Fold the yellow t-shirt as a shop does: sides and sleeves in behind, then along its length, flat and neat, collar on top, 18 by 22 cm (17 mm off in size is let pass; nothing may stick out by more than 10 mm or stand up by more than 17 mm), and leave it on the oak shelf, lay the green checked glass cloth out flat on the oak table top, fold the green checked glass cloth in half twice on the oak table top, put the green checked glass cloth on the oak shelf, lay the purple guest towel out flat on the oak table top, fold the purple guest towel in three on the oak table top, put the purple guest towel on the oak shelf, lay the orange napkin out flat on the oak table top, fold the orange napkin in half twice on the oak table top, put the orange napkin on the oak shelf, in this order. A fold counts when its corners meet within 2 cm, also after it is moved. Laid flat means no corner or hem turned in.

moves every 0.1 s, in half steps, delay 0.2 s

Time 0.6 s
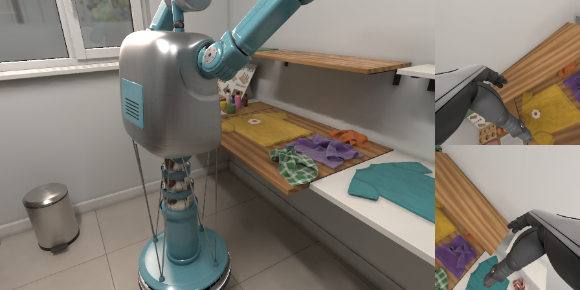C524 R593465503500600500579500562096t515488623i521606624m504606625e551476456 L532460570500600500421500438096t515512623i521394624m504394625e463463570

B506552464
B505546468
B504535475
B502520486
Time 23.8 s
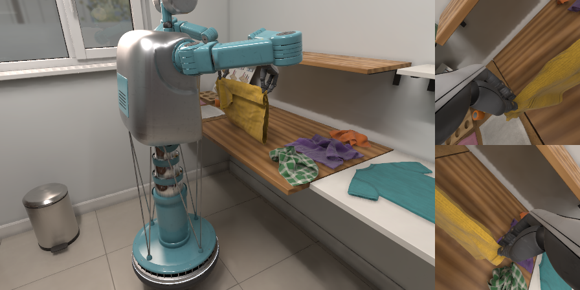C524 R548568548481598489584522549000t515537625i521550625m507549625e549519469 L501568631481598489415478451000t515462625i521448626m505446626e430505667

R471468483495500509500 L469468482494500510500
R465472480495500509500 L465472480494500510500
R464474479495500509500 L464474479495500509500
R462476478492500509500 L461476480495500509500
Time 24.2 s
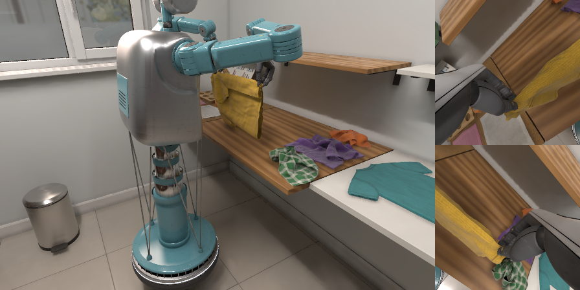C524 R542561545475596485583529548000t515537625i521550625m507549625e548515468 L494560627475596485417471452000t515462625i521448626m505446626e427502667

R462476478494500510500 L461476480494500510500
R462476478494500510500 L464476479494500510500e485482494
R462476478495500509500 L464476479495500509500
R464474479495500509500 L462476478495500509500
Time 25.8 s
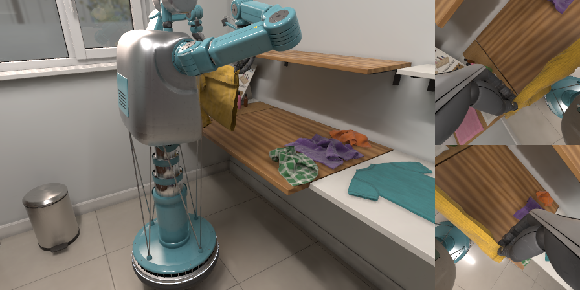C524 R517545530456586475575550543000t515538625i521550625m507549625e544506464 L469545613457587475425450457000t515462625i521448626m505446626e418495664

hold
hold
hold
hold
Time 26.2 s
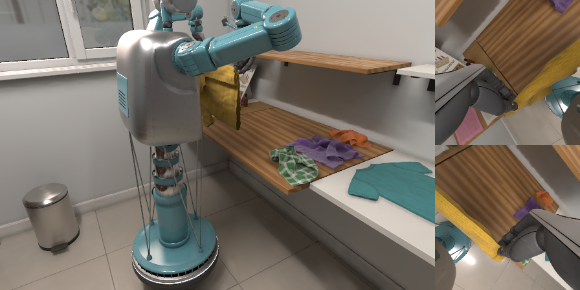C524 R517545530456586475575550543000t515538625i521550625m507549625e544506464 L469545613457587475425450457000t515462625i521448626m505446626e418495664

hold
hold
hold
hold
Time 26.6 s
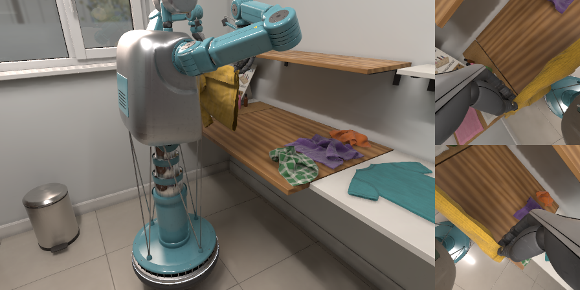C524 R517545530456586475575550543000t515538625i521550625m507549625e544506464 L469545613457587475425450457000t515462625i521448626m505446626e418495664

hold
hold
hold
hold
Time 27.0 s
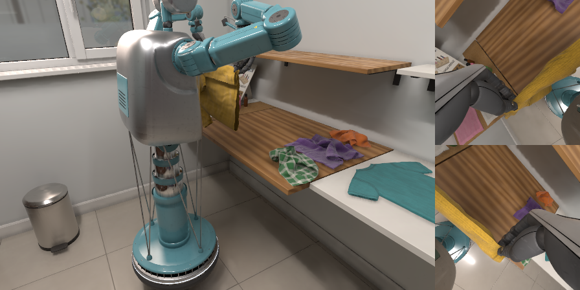C524 R517545530456586475575550543000t515538625i521550625m507549625e544506464 L469545613457587475425450457000t515462625i521448626m505446626e418495664

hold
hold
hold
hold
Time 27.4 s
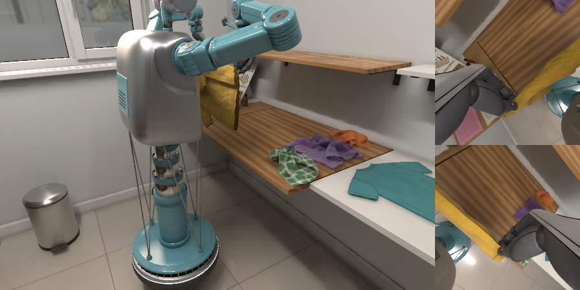C524 R517545530456586475575550543000t515538625i521550625m507549625e544506464 L469545613457587475425450457000t515462625i521448626m505446626e418495664

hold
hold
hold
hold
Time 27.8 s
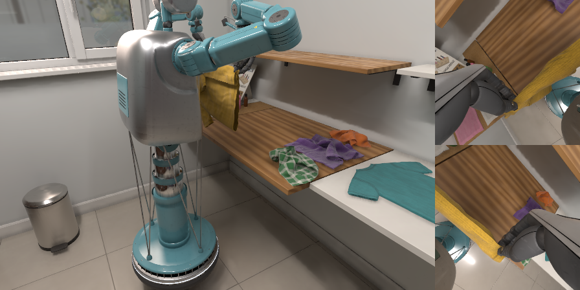C524 R517545530456586475575550543000t515538625i521550625m507549625e544506464 L469545613457587475425450457000t515462625i521448626m505446626e418495664

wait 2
R500504500 L500504500
R500512500 L500512500
R500524500 L500524500
R500534500 L500534500
R500544500 L502544501
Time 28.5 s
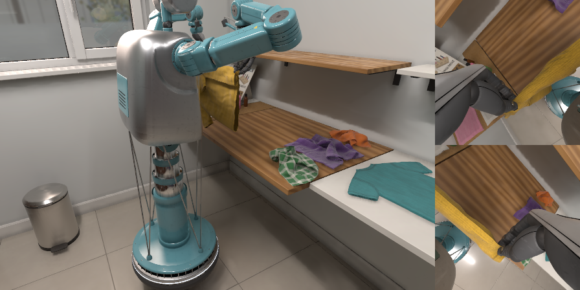C524 R517546530457587475575550543000t515538625i521550625m507549625e544506464 L469546613457587475425450457000t515462625i521448626m505446626e418495665

R503548499 L503548502
R509546505501500498500 L509546505
R516542509 L513542510501500498500
R523538513501500498500 L523538513e511510504
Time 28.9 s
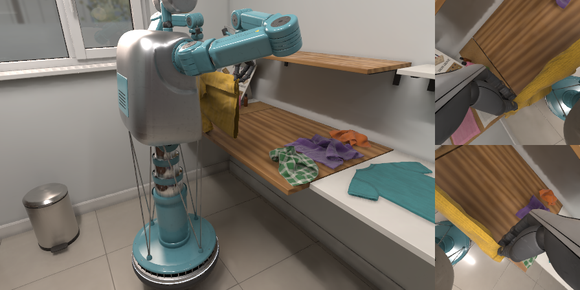C524 R517554530456586475575550543000t515538625i521550625m507549625e545511464 L470554613457587475425450457000t515462625i521448626m505446626e419499666

R530536515502500497500 L529534517502500497500
R534532517503500495500 L533532519503500495500
R533532519 L533532519
R533532519502500497500 L532532521502500497500
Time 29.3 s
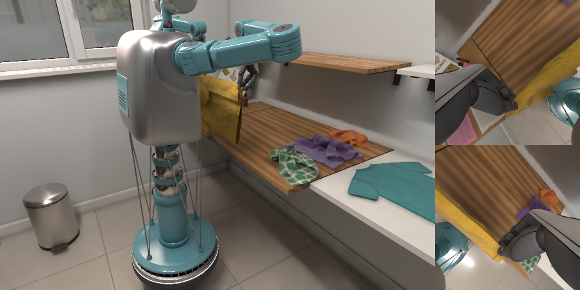C524 R522563533458587476576549544000t515538625i521550625m507549625e547515464 L474563616458587476424451457000t515462625i521448626m505446626e422502667

R535532520502500497500e504508509 L535532520503500495500
R533532519503500495500 L535532520
R533530519503500495500 L533532519502500497500
R533532519502500497500 L533530519503500495500
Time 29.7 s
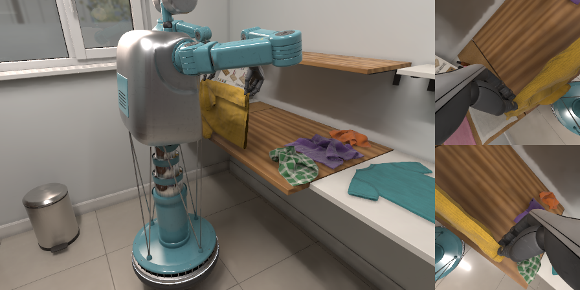C524 R529570537460589477577546544000t515538625i521550625m507549625e548519466 L482570620460589477423454456000t515462625i521448626m505446626e426505668

R535532520502500497500 L533532519503500495500e520506498
R533532519503500495500 L533532519502500497500
R533532519 L535530520502500497500
R533532519502500497500 L534532522503500495500
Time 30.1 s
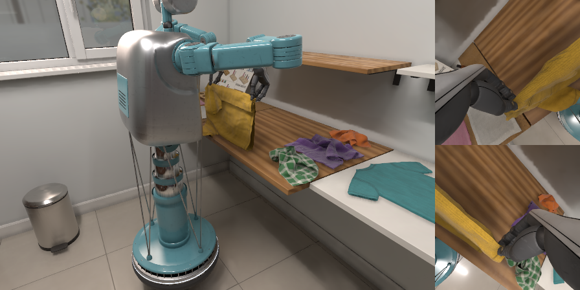C524 R536577542462590478578544545000t515538625i521550625m507549625e549522468 L489577624463590479422457455000t515462625i521448626m505446626e431507668

R535532520503500495500 L532532521503500495500
R535530520 L533532519502500497500
R534532517502500497500 L533532519502500497500
R534532517502500497500 L533532519502500497500
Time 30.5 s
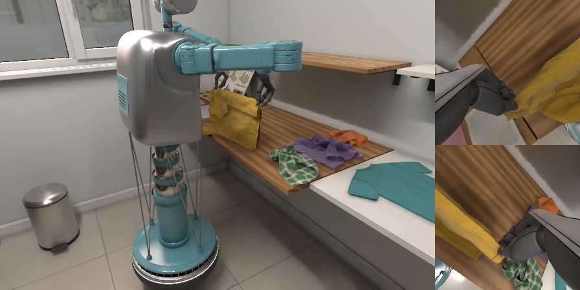C524 R544584546465591480579540546000t515538625i521550625m507549625e550525471 L496584628465592480421460455000t515462625i521448626m505446626e435510668

R533532519503500495500 L533530519503500495500
R533530519503500495500 L533530519503500495500
R533532519502500497500 L533532519
R531528518502500497500 L531530518502500497500e522512494
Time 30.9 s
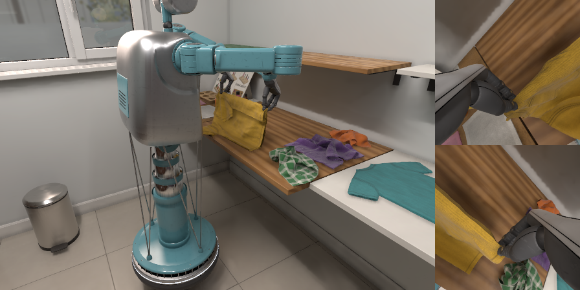C524 R551591550468593481580538546000t515538625i521550625m507549625e551529474 L504591632467593482420462454000t515462625i521448626m505446626e440514667

R526526515502500497500 L528524516502500497500e516508496
R517518510 L517516510502500497500e511508497
R510510506501500498500 L510510506e505502499
L504504505
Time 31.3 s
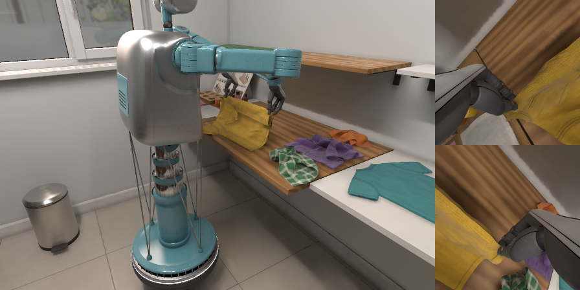C524 R558597554470594482581535547000t515538625i521550625m507549625e552532478 L510597636469594483419465454000t515462625i521448626m505446626e445517666

hold
hold
hold
hold
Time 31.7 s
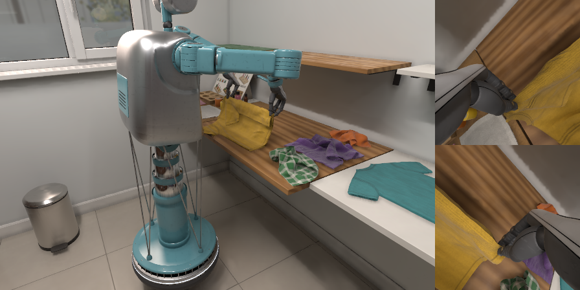C524 R559598555470594482581535547000t515538625i521550625m507549625e552532479 L512598637470594483418466453000t515462625i521448626m505446626e445517666

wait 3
R503502499 L502502501
R506506501 L505504503
R512510507501500498500 L512510507501500498500
R518514513 L519514511
R524518514501500498500 L524518514501500498500
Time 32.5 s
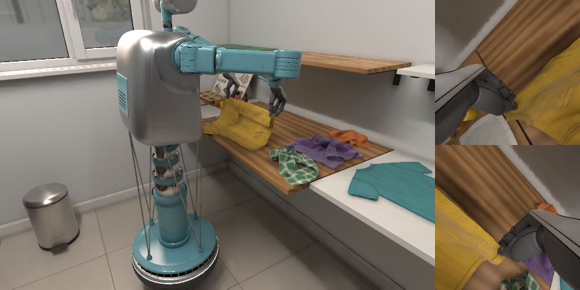C524 R560599555470594482581534547000t515538625i521550625m507549625e552533479 L512599637470594483418466453000t515462625i521448626m505446626e446518666

R528522516502500497500e502504517 L529520514502500497500
R529522517 L529522517
R529520517502500497500 L529522517502500497500
R528522516 L528524516
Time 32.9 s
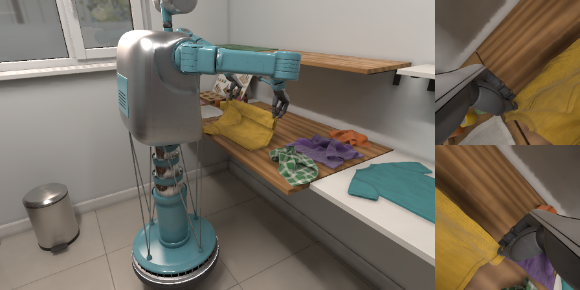C524 R564603558472594483582533547000t515538625i521550625m507549625e552534482 L517602640472595484418467453000t515462625i521448626m505446626e449520665

R528522516502500497500 L528522516502500497500
R528522516 L528522516
R528522516502500497500 L528522519502500497500
R529522517 L529522517
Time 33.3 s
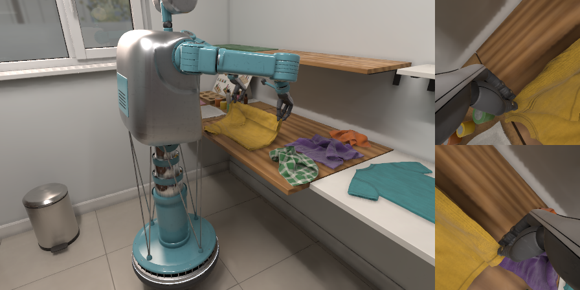C524 R571607561474595484582531548000t515538625i521550625m507549625e552536486 L523607644473595485417469453000t515462625i521448626m505446626e453524663

R529522517502500497500 L529520517502500497500
R529522514 L528522516
R528522516502500497500 L528522516502500497500
R529522517 L528522516502500497500
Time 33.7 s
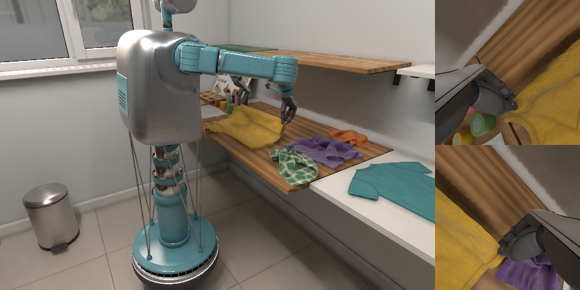C524 R577612565475596485583529548000t515538625i521550625m507549625e552539491 L530612647475596486417471452000t515462625i521448626m505446626e457528661

R528522516502500497500 L527522518502500497500e520514486
R528520516503500495500 L528522516502500497500
R528522516503500495500 L529522517503500495500
R528522516503500495500e495508525 L528522516504500493500
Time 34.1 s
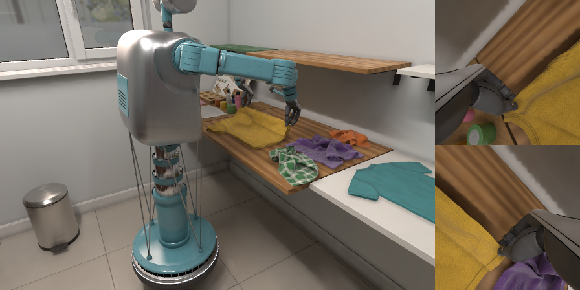C524 R583617568477596486583527548000t515538625i521550625m507549625e551543496 L536617651477596487416473452000t515462625i521448626m505446626e462532658

R528522516504500493500 L528522516504500493500
R529520517504500493500 L528522516504500493500
R529522514504500493500 L528522516504500493500
R529522514504500493500 L527522518504500493500
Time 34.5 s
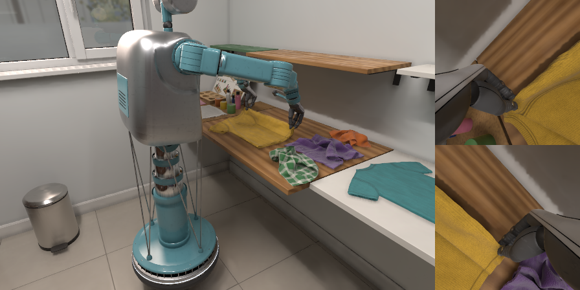C524 R589622572481597488584523549000t515538625i521550625m507549625e550545502 L542622654480597489415478452000t515462625i521448626m505446626e465536654

R526522515504500493500 L528520516504500493500
R524520514504500493500 L524520514503500495500
R521518512503500495500 L521518512503500495500
R516512509502500497500 L516512509
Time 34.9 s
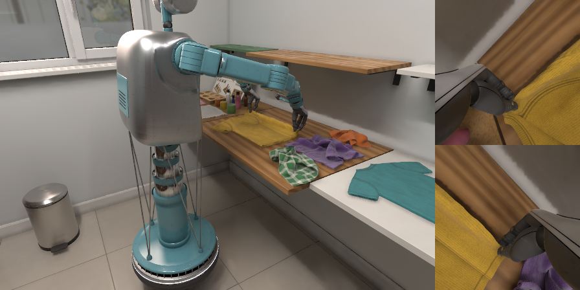C524 R595626575485598491585518549000t515538625i521550625m507549625e548549508 L548626658485599492415483451000t515462625i521448626m505446626e469542650

R509506505502500497500 L509506505502500497500
R503502502 L503502502
hold
hold
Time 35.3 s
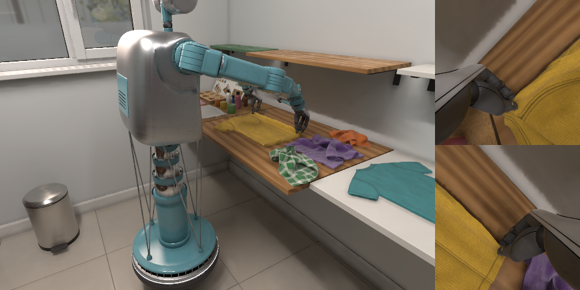C524 R599629578488599493586514550000t515538625i521549625m507549625e547552512 L552629660488599493414486451000t515462625i521448626m505446626e471546646

hold
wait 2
R502504501 L503502502
R505508503 L505506503
R505508503 L505510503
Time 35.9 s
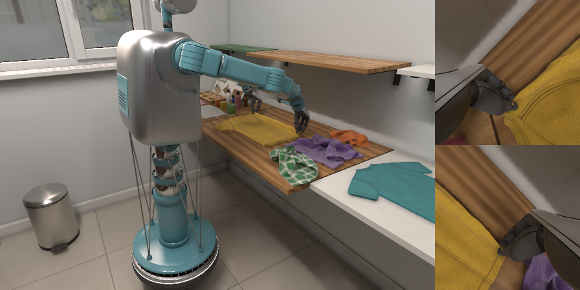C524 R599629578488599493586514550000t515538625i521549625m507549625e547552512 L552629660488599493414486451000t515462625i521448626m505446626e471546647

R505506503 L505508503
R503504502
hold
hold
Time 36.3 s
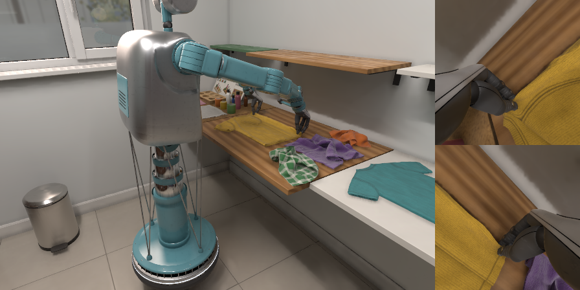C524 R600631578488599493586514550000t515538625i521549625m507549625e546553514 L553631660488599493414486451000t515462625i521448626m505446626e472548644

Ri497474486
Rt504529487i498483492m498495496 Lt503471486i498519491m500508495
Rt502507496i500502498m498507499 Lt501493495i499500498m500496498
Rt501492500i500515501m499514501 Lt500509499i500486500m500489499
Rt501488500i500517500m499516501 Lt500512500i500485499m500488500
Rt500486501i500516499m499512501 Lt500514501i501485499m500490501
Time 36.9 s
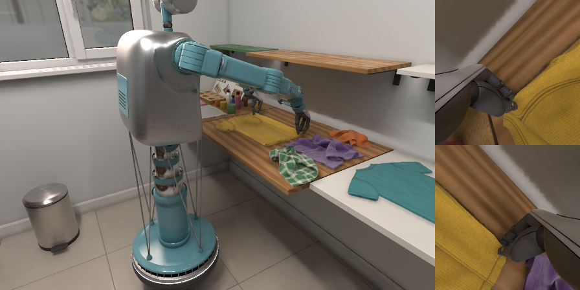C524 R600631578488599493586514550000t514538624i521553626m505554624e545553514 L553631660488599493414486451001t515462624i521446626m504443625e473548644

Rt500493500i500506499m499505500 L500502500t500507501i500494500m500496501
Rt500499500i500501500 Lt500501500i500499500
Ri500498500m500499500 Li500502501m500501500
Ri500498500 Li500502500
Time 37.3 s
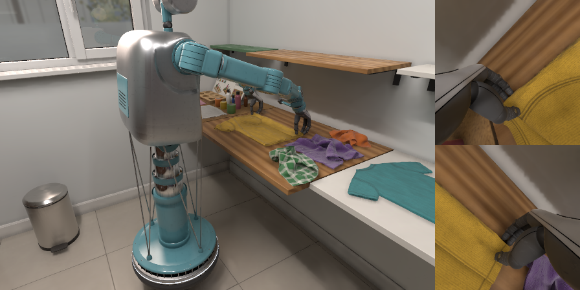C524 R600631578488599493586514550027t515526624i521568625m504567625e545553514 L553631661488599493414486451027t515474624i521431625m504433626e472548644

Ri500499500
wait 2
R500498500 L500496500
R500494500 L500494500
R500488500 L500486500
R500480500 L500480500
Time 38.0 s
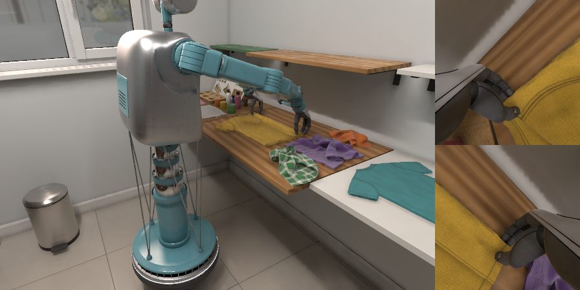C524 R600631578488599493586514550024t515527624i521567625m504566625e545553514 L553631661488599493414486451024t515473624i521434625m504433625e472548644

R498474499 L498474499
R497470498 L497472498e494472515
R490468494501500498500 L490468497501500498500e486462524
R483468490503500495500 L483466490503500495500
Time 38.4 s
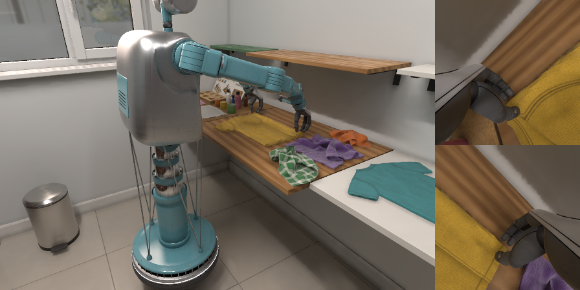C524 R600627578488599493586514550024t515527624i521567625m504566625e547551512 L553627660488599493414486451024t515473624i521434625m504433625e472545646

R474468485504500493500e517472450 L474466485504500493500
R469466482504500493500e513470445 L467466481504500493500
R464466479505500491500e511476444 L464468479504500493500
R464468479505500491500e508482447 L464468479505500491500
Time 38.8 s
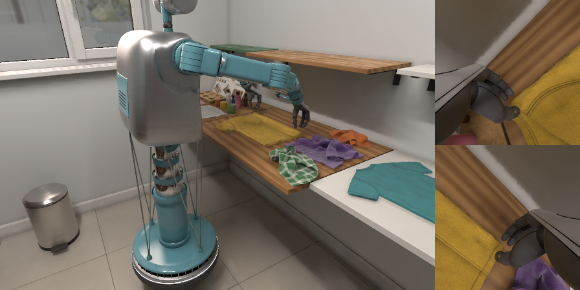C524 R597620576492600495586510550024t515527624i521567625m504566625e550546504 L550620659491600495414490451024t515473624i521434625m504433625e467537653

R469472482504500493500e504486456 L467472481505500491500
R474476485503500495500e501488466 L474476485502500492500
R483484490502500497500 L483484490
R490492494 L491490492501500498500
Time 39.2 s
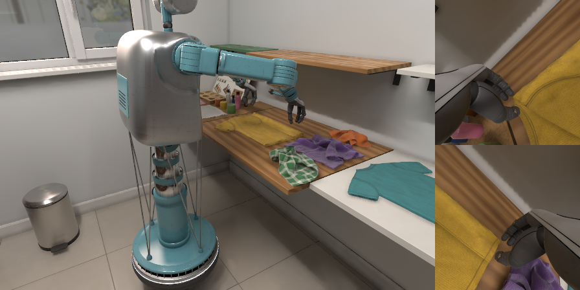C524 R590613572498600498587502550024t515527624i521567625m504566625e552542493 L542613655498600499413498450024t515473624i521434625m504433625e459530659

R497498498
L500500500
hold
hold
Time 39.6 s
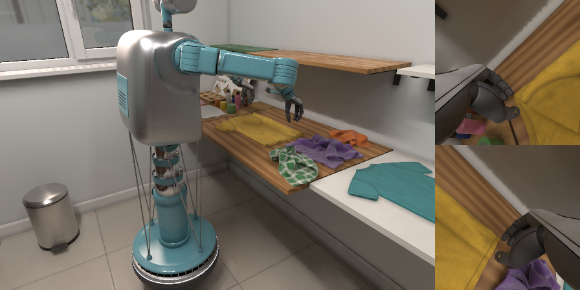C524 R587611571500600500587500550024t515527624i521567625m504566625e552541489 L540611653501600500413501450024t515473624i521434625m504433625e456528661

R497500498t500499500i500501500m500502500 L496500495t500501500i500498500m500499500
R491502495501500498500 L488502489
R481504489 L476502477
R471506483501500498500 L465504464501500498500t500501500
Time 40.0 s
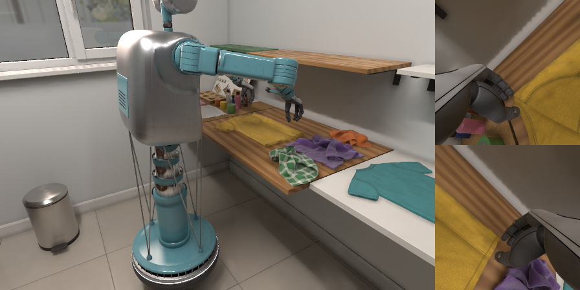C524 R587611570500600500587500550025t515527624i521567625m504567625e552541489 L539611652500600500413500450025t515473624i521433625m504433625e456528661

R464508479 L455504454502500497500
R461508475502500497500 L449506448e483504509
R458508476 L448506445501500498500e487504506
R458510473501500498500 L447506444502500497500e487510506
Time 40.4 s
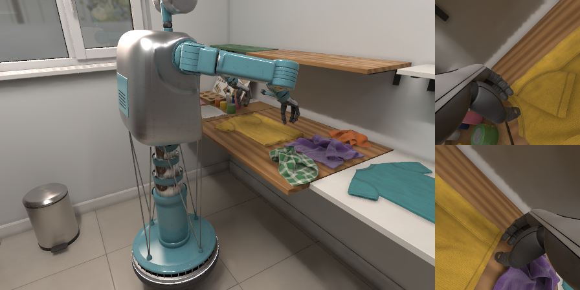C524 R580612567502600500587498550026t515526624i521567625m504568625e551542485 L531611644502600501413502450027t515474624i521432625m504433625e453529663

R457510475502500497500 L447506444e491512504
R457510475 L446506446501500498500e494512503
R458508476501500498500 L446506446501500498500e501514498
R459508474501500498500 L447506444501500498500
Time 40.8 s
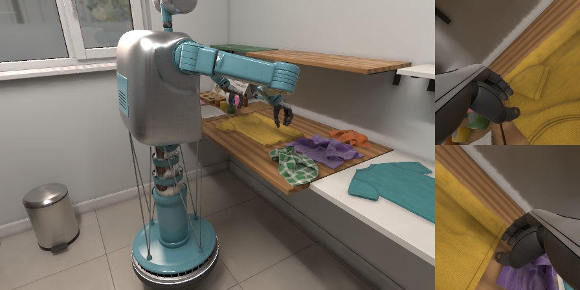C524 R571614561505600502586495550026t515526624i521567625m504568625e550544478 L520612633504600502413505450027t515474624i521432625m504433625e450531665

R458510476502500497500 L448506445502500497500
R458512476e493506480 L448508445
R462512478501500498500e494506483 L453512450501500498500
R466516478501500498500e494510487 L458516457
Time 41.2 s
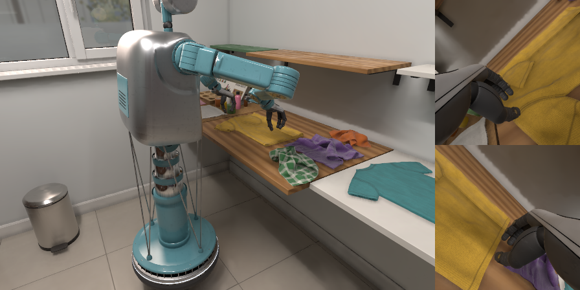C524 R562616556507600503586492550026t515526624i521567625m504568625e549546473 L509614621507600504414508450027t515474624i521432625m504433625e450535664

R473524482 L464524466
R479526488 L473532471
R480528491 L477536475e514532483
R483530490 L480536479e514528483
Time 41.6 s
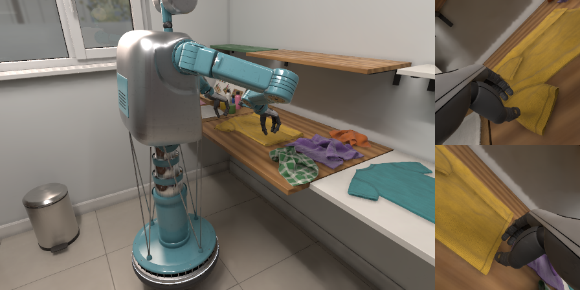C524 R556620552508600504586491550026t515526624i521567625m504568625e547548470 L500618612508600504414508450027t515474624i521432625m504433625e453542662

R486528492 L482534483
R488524493 L484530484
R491516495 L490520490
R495508497 L494510494
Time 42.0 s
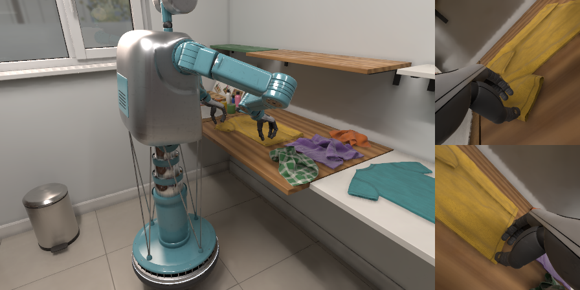C524 R552626550507600504586492550026t515526624i521567625m504568625e546552470 L496625608507600504414508450027t515474624i521432625m504433625e455548659

hold
L500502500
R500500500
L500500500
